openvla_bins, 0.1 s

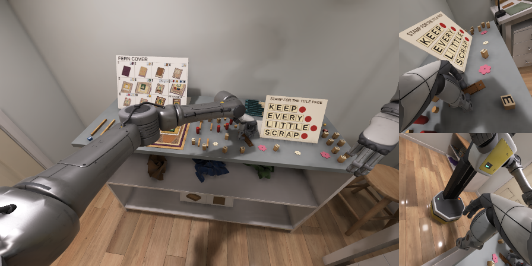R 477 91 474, 0 75 66, -80 40 -45, 62, tips 12 12 134, 26 90 136, 7 90 135, -11 43 71. L 224 26 769, 6 82 56, -94 23 -24, 6, tips 17 -35 123, 18 -67 123, 7 -47 75, -11 -44 66. Base. Head 8 41. Camera 536, 0 -75 -66

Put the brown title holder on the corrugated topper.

128 128 128 128 128 128 155 128 128 128 128 128 128 128 128 128 128 128 128 128 126 127 128 128 128 0 128 127 127 128 130 128 128 128 128 128 127 127 128 128 128 128 128
